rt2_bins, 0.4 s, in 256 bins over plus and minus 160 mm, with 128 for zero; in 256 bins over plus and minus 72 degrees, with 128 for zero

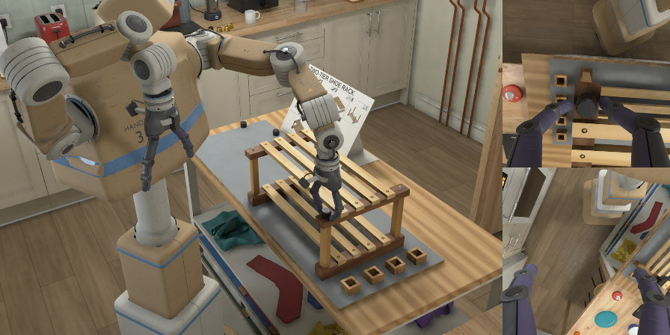R 284 -202 525, 0 0 -100, 0 100 0, 126, tips 0 -74 146, 0 74 147. L 484 164 239, 0 0 -100, -92 39 0, 34, tips 0 26 146, 0 -25 147. Base. Camera 1010 -966 1161, -47 70 -53, 85 53 -5

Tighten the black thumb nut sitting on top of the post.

0 128 128 128 128 128 128 0 128 128 128 128 128 128 128 128 128 128 128 177 186 128 128 128 128 128 128 128 128 128
